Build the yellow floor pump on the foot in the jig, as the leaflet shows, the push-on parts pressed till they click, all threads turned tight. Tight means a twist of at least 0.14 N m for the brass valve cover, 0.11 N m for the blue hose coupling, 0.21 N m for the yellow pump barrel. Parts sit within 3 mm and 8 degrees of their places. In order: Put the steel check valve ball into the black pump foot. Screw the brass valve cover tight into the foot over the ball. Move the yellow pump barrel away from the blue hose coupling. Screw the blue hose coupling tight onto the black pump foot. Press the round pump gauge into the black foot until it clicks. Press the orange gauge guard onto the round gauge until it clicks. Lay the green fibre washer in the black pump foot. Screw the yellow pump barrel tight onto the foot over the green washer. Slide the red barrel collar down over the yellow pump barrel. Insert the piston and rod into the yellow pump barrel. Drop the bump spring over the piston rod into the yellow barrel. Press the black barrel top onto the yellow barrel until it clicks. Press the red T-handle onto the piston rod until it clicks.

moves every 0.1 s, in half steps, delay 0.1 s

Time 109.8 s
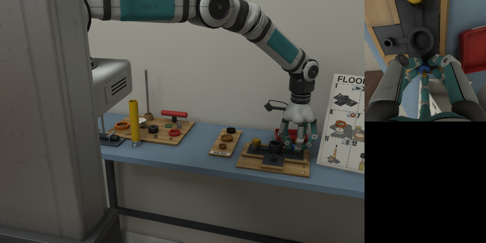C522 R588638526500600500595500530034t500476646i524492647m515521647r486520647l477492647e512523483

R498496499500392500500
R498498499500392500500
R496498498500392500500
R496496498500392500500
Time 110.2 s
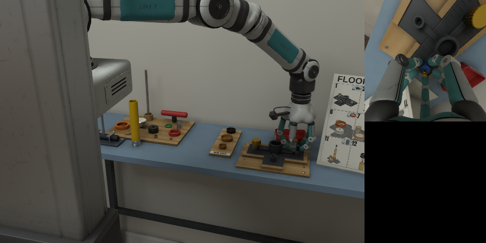C522 R588638526500600500545500589033t500476646i523492647m514520647r486520647l477492647e512523483

R498496499500394500500
R499498497500394500500
R497498496500392500500
R498496499500392500500
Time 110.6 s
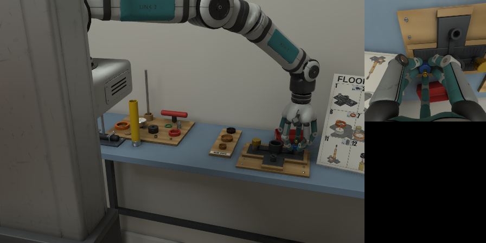C522 R588638526500600500468500595033t500476646i523492647m514520647r486520647l477492647e512523483

R498496499500392500500
R498498499501392498500
R498496499501392498500
R498496499500394500500
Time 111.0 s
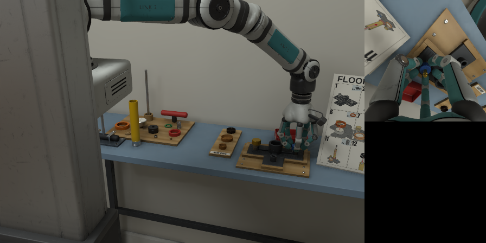C522 R588638526500600500409500542033t500476646i523492647m514520647r486520647l477492647e512523483

R496498498500414500500
R496498498500438500500
R498496499500466500500
R498498499500488500500
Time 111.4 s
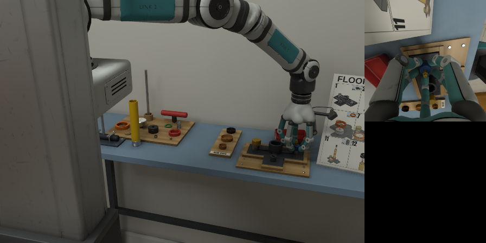C522 R588638526500600500402500480033t500476646i523492647m514520647r486520647l477492647e512523483

hold
hold
R498496499501506498500t500501500i498501500m500499500r501499500l501501500
R498496499501514498500t500504500i495502500m498496500r503496500l504502500
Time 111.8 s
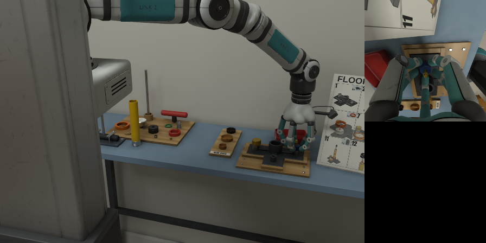C522 R588638526500600500403500474033t500476646i523492647m514520647r486520647l477492647e512523483

R496496498500528500500t500505500i494502500m497496500r503496500l505502500
R496498498500544500500t500505500i494502499m497496500r503495500l505502500
R496498498500570500500t500505500i498501499m497496500r503495500l505502500
R496498498500594500500t500500499m499500500r500499500l505502500
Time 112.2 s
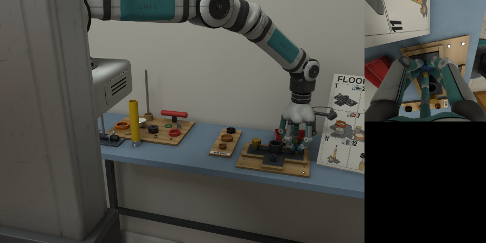C522 R589637526500600500400500494024t500481647i518493648m512517647r488516647l481494647e512523483

R496498498500606500500t500502499i495503498m497497498r503496498l504501498
R496500498500608500500t500506497i490504495m494493495r505492495l508502495
R498498499500608500500t500509495i486506492m492490493r508489492l512503492
R498498499500608500500l512504493
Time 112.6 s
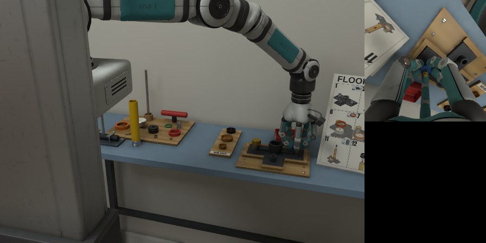C522 R588638526500600500423500563022t500481647i518493647m512515647r489515647l483494647e512523483

R498498499500608500500t500508496
R498496499500606500500i487505493
R498496499500606500500
R498496499501608498500
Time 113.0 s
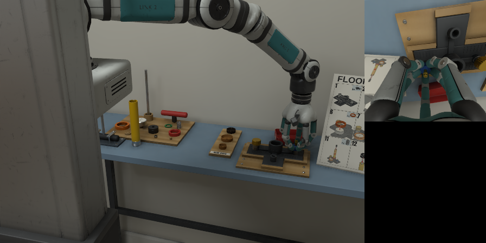C522 R588638526500600500491500600021t500482646i517493647m512515646r490515646l483495646e512523483

R498496499501608498500
R498496499500608500500
R498496499500608500500
R498496499500608500500
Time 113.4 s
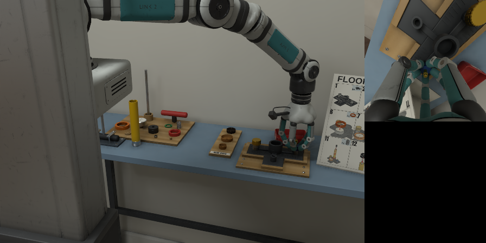C522 R588638526500600500565500576021t500482646i517493647m512515646r490515646l483495646e512523483

R498496499500608500500
R498496499500608500500i488507493m492491494r506489494l512503493
R498496499501608498500
R498496499501608498500
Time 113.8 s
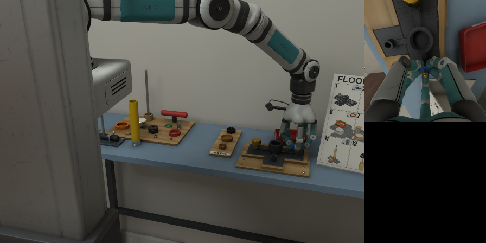C522 R588638526499600500600501506021t500482646i517493647m512515646r490515646l483495646e512523483

R498496499500606500500
R499496497500606500500
R499496497500608500500
R498496499500608500500
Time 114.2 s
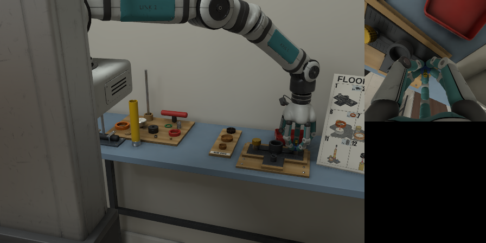C522 R588638526500600500574500433021t500482646i517494647m511515646r489515646l483494646e512523483

R498496499500608500500
R496496498500606500500
R496496498500588500500
R496496498498562499500
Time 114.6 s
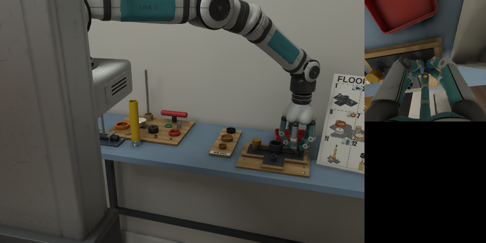C522 R589638526499600500504500400021t500482646i517494647m511515646r489515647l483494646e512523482

R498496499498534499500t500507497i489504495m494492496r507491495l510503495
Rt500505498i491504496m495494497r506493496l509502496
R498496499501502498500
hold
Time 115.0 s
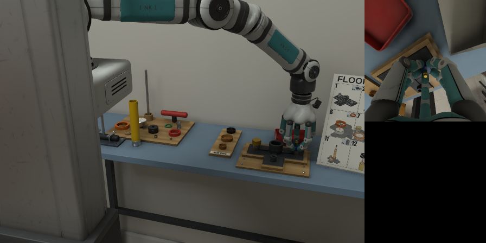C522 R589638526500600499474499403022t500482646i517494647m512515647r489515647l483494646e512524483

hold
R496498498500494500500i492503496m495494496r505493496l508502496
R496498498500486500500t500502499i497501498m498497498r502497498l503501498
R498498499500472500500t500499500i500499500m501500500r500501500l499500500
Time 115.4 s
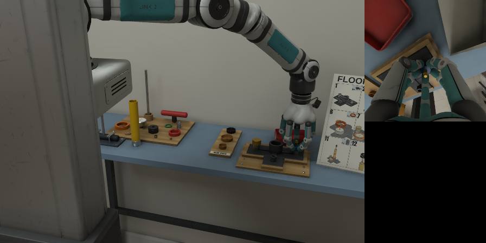C522 R589638526500600500476500403022t500482646i517494647m511516647r489515647l483494647e512523483

R498498499500456500500i501500500m501500500r500501500
R496498498500430500500t500499500m501501500r500501500l499500500
R496498498500406500500t500499500i501499500
R498498499500396500500t500498500i502499500m502502500r499502500l498500500
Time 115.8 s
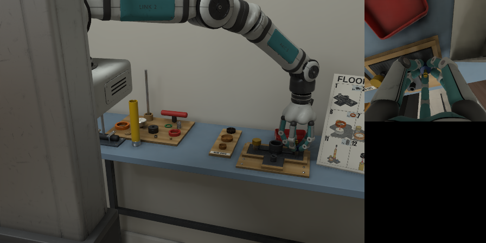C522 R588638526500600500509500400025t500480647i519494647m512517647r488517647l481494647e512523483

R498496499500394500500t500496500i504498500m503503500r498504500l496499500
R498496499500392500500m502502500r498503500
R496496498500392500500i503499500
R496498498499392502500
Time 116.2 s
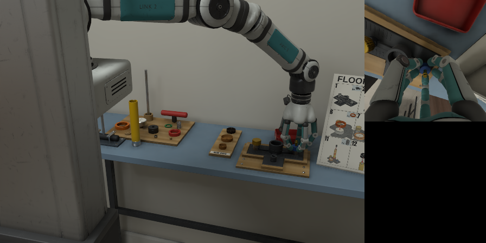C522 R589638526500600500577500436032t500477647i522492647m515519647r486520647l478493647e512523483

R498498499500392500500r500500499
R498498499500392500500i500500499
R499496497500392500500
R496498498500394500500
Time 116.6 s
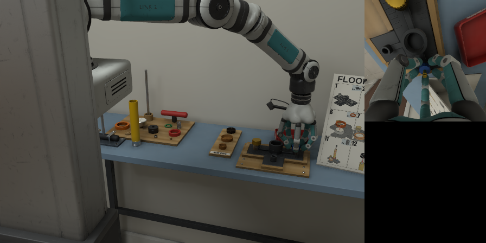C522 R589638526500600500599500511033t500476647i523492647m515519647r486520646l477493647e512523483

R496498498500394500500
R498496499500392500500
R498496499500392500500
R498498499500392500500
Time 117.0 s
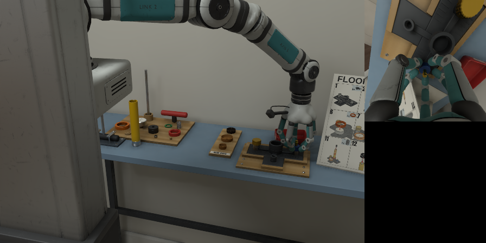C522 R588638526500600500562500579033t500476647i523492646m515519647r486520646l477493647e512523483

R498498499500392500500
R496496498500392500500
R496496498500394500500
R498496499500394500500
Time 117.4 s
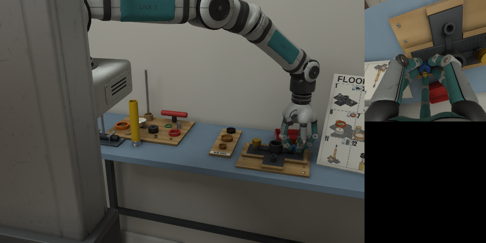C522 R588638526500600500486500599033t500476647i523492646m515519647r486520646l477493647e512523483

R498498499500392500500
R498498499501392498500
R498498499501392498500
R498496499500392500500
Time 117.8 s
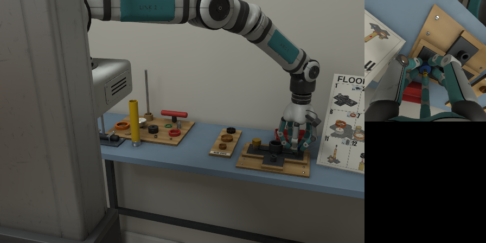C522 R588638526500600500420500559033t500476647i523492646m515519647r486520646l477493647e512523483

R496496498500394500500
R496498498500414500500
R498498499500438500500
R498498499500466500500
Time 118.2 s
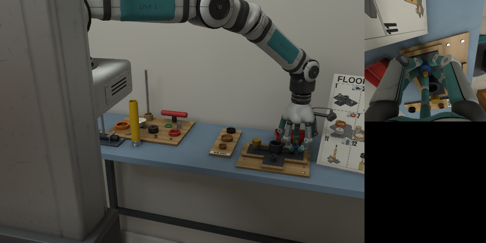C522 R588638526500600500401500490033t500476647i523492646m515519647r486520646l477493647e512523483

hold
R498496499500498500500
hold
hold
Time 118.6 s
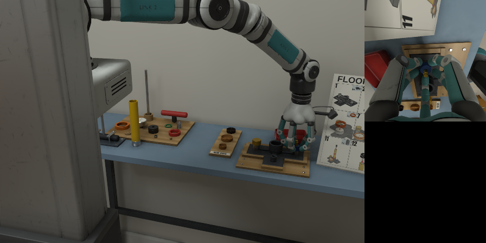C522 R589638526500600500403500474033t500476647i523492646m515519647r486520646l477493647e512524483

R496498498501506498500t500501500i500501500m499499500l502500500
R496498498501514498500t500505500i496502500m497496500r502497500l505502500
R498496499500528500500m496496500r502496500l505502500
R499498497500544500500t500505500i496501500m496495499r502496500l506502499
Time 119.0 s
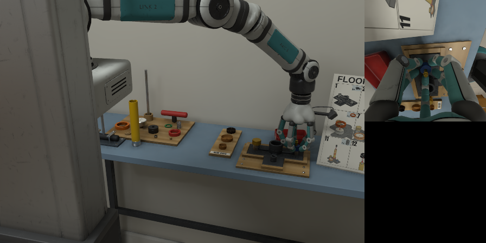C522 R588638526500600500402500479030t500478647i522493646m514518647r486519646l479493647e512523483

R497498496500570500500i495501500m498497499r503496500l506502499
R496496498500594500500t500500499i501500500m499499499r503496500l503501500
R496498500500606500500t500502499i499501499m498499499r501500499l502500499
R496498498500608500500t500506498i494503497m495495497r503497498l506501497
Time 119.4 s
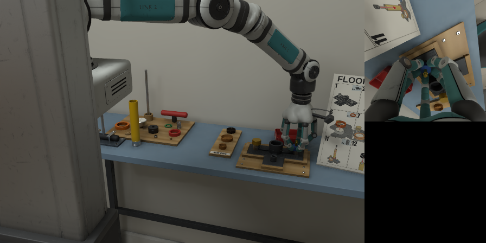C522 R589638526500600500404500528024t500480647i519493647m513516647r488516647l482495648e512523483

R496498498500608500500t500509496i489504495m493491495r504493495l511503494
R496498498500608500500t500511495i487505493m492489493r506490494l514503492
R496498498500608500500i488504494
R496496498500608500500
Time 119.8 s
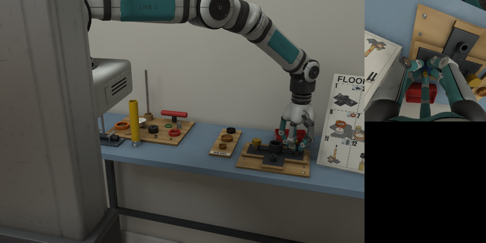C522 R589638526500600500453500588021t500482647i518494646m511515646r489515646l483495647e512523483

R498496499500608500500m494489494
R498496499500606500500i488503494
R498496499501606498500
R497496501501608498500
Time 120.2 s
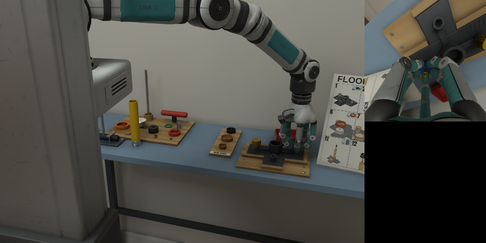C522 R589638526500600499531501595021t500482647i518494646m511515646r489515646l483495647e512523483

R497496501500608500500
R498498499500608500500
R498496499501608498500
R498496499501608498500
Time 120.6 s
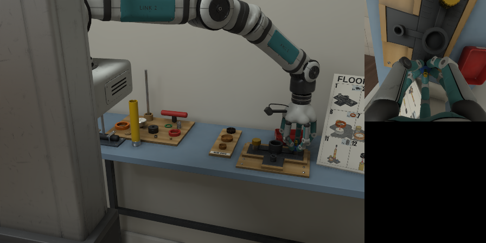C522 R589638526500600499590501544021t500482647i518494646m511515646r490515646l483495647e512524483

R498498499500608500500m494489494r504491495
R498496499500608500500
R498496499501608498500
R498496499501608498500
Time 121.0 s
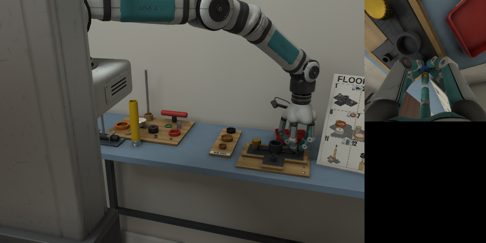C522 R588638526500600499594500467021t500482647i518494646m511515646r489514646l483495647e512524483

R498496499500608500500
R498498499500606500500
R498496499501606498500
R499496497501606498500
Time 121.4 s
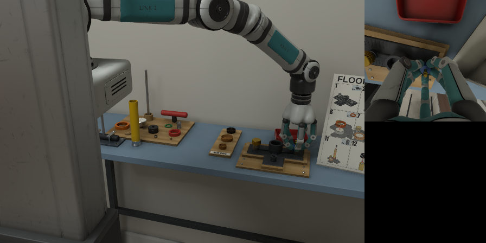C522 R588638526499600500542500409021t500482647i518494646m511515646r489514646l483495647e512524483

R499498497500588500500
R498496499500562500500
R496496498500534500500
R496496498500514500500
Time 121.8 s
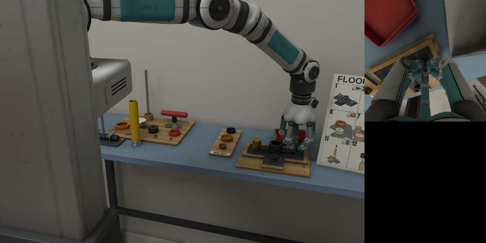C522 R589638526500600500480500402021t500482647i518494646m511515647r489514646l483495647e512523482

hold
Rt500510495m495489494l514501493
hold
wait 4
R496496498500494500500t500506497i492502496m497493497r503495498l508501496
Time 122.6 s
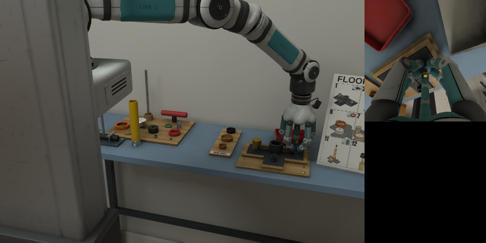C522 R588638526500600500474500404021t500482647i518494646m512515647r489514646l483495647e512523482

R496496498500486500500t500501500i499500500m499499500r500499500l501500500
R496496498500472500500t500499500i501500500m501500500r500501500l499500500
R496496498500456500500m501500500r500501500
R496498498500430500500t500500499i500500499m501500499r499501499l499500499
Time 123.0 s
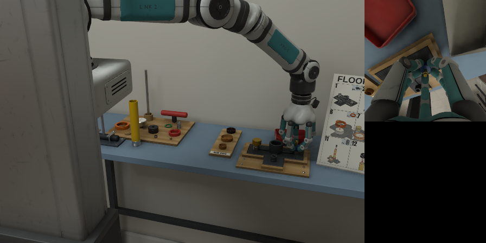C522 R588638526500600500484500401023t500480648i520494647m512516647r489515646l482495647e512523482

R498498499500406500500t500499499i500499499m501501499
R498498499500394500500t500496499i503498499m503503499r497503500l496499500
R496496498500392500500t500495500i504498500m503504500l495498500
R498496499500392500500t500497500m501503500
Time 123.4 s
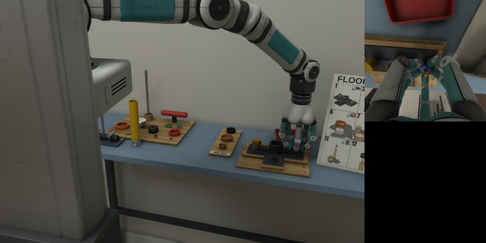C522 R588638526500600500546500411027t500478647i521493646m513517646r488516646l481494646e512523482

R498496499500392500500i501500500m500501500l498499500
R498498499500394500500r500501500
R498498499501394498500
R496498498500392500500
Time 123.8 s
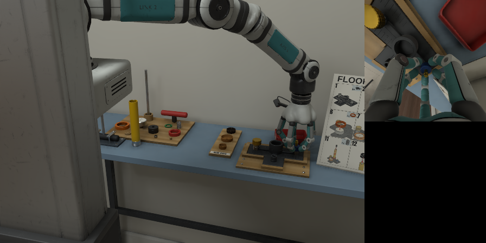C522 R588638526500600500596500471033t500475647i524492646m515520646r486519646l477493646e512523483

R496496498500392500500
R498496499500392500500
R499496497500392500500
R498498499500392500500
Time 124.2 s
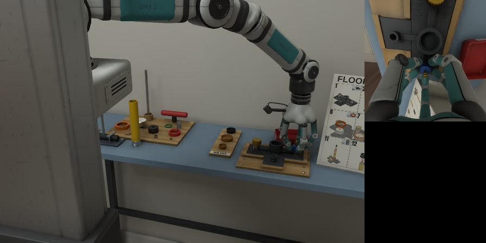C522 R588638526500600500587500549033t500475647i524492646m515520646r486519646l477493646e512523483

R496498498500394500500
R496498498500394500500
R498496499500392500500
R498496499500392500500
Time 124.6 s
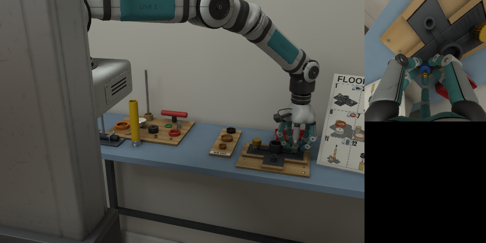C522 R588638526500600500526500596033t500475647i523492646m515520646r486519646l477493646e512523483

R498498499500392500500
R498498499500392500500
R496498498500394500500
R496496498501394498500
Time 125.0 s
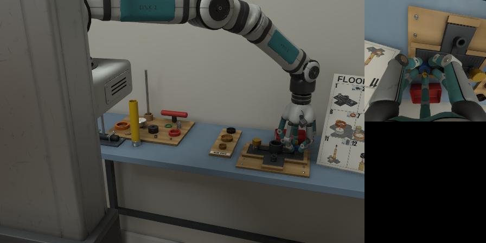C522 R588638526500600500449500586033t500475647i523492646m514520646r486519646l477493646e512524483

R498496499501392498500
R498496499500392500500
R498498499500394500500
R496498498500412500500
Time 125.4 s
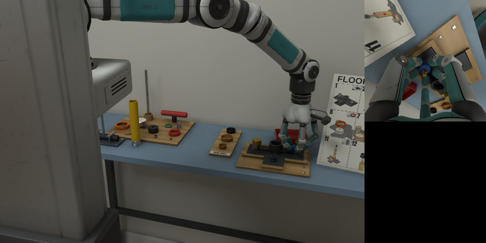C522 R588638526500600500403500524033t500475647i523492646m514520646r486519646l477493646e512523483

R496498498500438500500
R498496499500466500500
hold
hold
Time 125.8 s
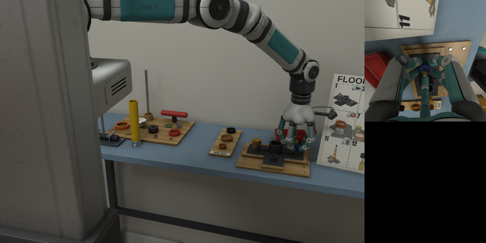C522 R588638526500600500403500475033t500475647i523492646m514520646r486519646l477493646e512523483

hold
hold
R496498498500506500500t500503500i499500500m499499500r501499500l502501500
R496498498500514500500t500505500i496501500m497497500r502497500l505501500
R498498499500528500500t500505500
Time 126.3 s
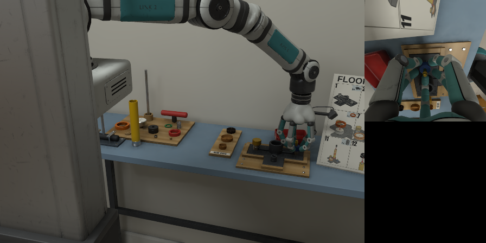C522 R588638526500600500403500476032t500476647i523492646m514519646r486519646l477493647e512523483

R498496499501544498500t500505500i496501500m497496500r502497500l505501500
R496498498501570498500t500499500i496501501m498496501r502497501l505502500
R497498496500594500500i501500500m498496500r502497500l500500499
R496498498500604500500t500499499m500500499r503496500l499500499
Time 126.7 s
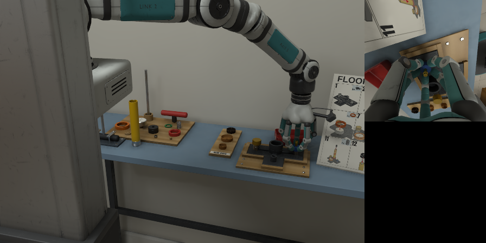C522 R588638526500600500400500510024t500480647i520493647m512516647r488516646l482494647e512522483

R498498499500606500500t500502499i498501499m498498499r501499499l503500499
R498496499500608500500t500506498i493502498m495495497r503495497l509502497
R499498497500608500500t500509496i488504495m493491494r505492494l513503494
R497498496500608500500t500510496i487505494m491489493r507489493l515504493
